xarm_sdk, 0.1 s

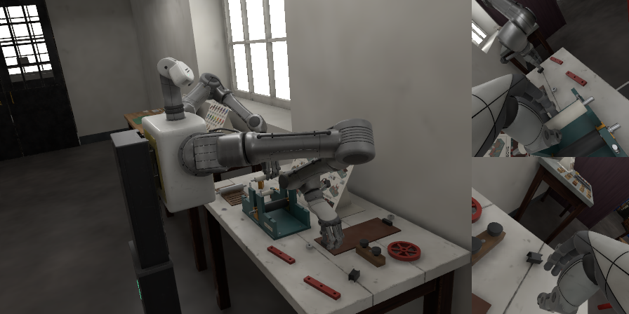R 453 -277 102, -2 -1 -100, 2 -100 1, 38, tips 14 24 134, 25 78 136, 7 77 136, -11 78 132. L 439 134 220, -1 1 -100, 1 100 1, 16, tips 16 -33 134, 26 -66 136, 7 -66 136, -11 -65 132. Base. Camera -208 -1206 794, 34 89 -31, 92 -39 -11
right.set_servo_cartesian([453.1, -277.4, 102.3, 179.7, 1.3, 0.9])
right.set_gripper_position(308)
right.move_thumb(14.2, 23.8, 133.9)
right.move_index(25.0, 77.8, 135.8)
right.move_middle(6.9, 77.4, 135.5)
right.move_ring(-11.0, 78.2, 131.6)
left.set_servo_cartesian([439.5, 133.5, 219.5, 179.5, -0.3, 179.6])
left.set_gripper_position(135)
left.move_thumb(15.7, -33.2, 134.3)
left.move_index(25.8, -65.7, 135.7)
left.move_middle(6.7, -66.0, 135.5)
left.move_ring(-11.2, -65.4, 131.5)
base.move(0.0, 0.0, 0.0)

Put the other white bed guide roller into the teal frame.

right.set_servo_cartesian([453.0, -277.7, 102.3, 179.8, 1.3, 0.9])
right.set_gripper_position(309)
right.move_thumb(14.3, 23.4, 134.0)
right.move_middle(6.9, 78.1, 135.5)
left.set_servo_cartesian([445.9, 72.3, 213.7, 180.0, -0.1, 179.7])
left.set_gripper_position(12)
left.move_thumb(17.7, -61.2, 123.3)
left.move_index(22.8, -49.7, 129.7)
left.move_middle(5.7, -58.0, 131.5)
left.move_ring(-11.2, -61.3, 130.4)
base.move(-0.2, 0.0, 0.0)
